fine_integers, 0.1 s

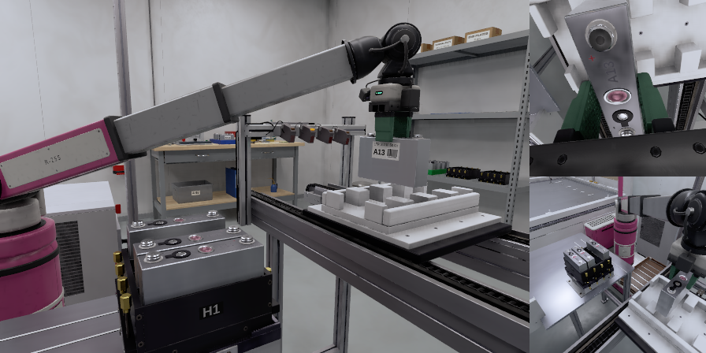R 730 -593 1048, 1 0 -100, 100 1 1, 40. Camera 169 -1057 1071, 47 87 -16, 88 -48 0
73022,-59329,104777,22034,22332,78,3981

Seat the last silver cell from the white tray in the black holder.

70577,-59364,107127,22992,21351,86,0
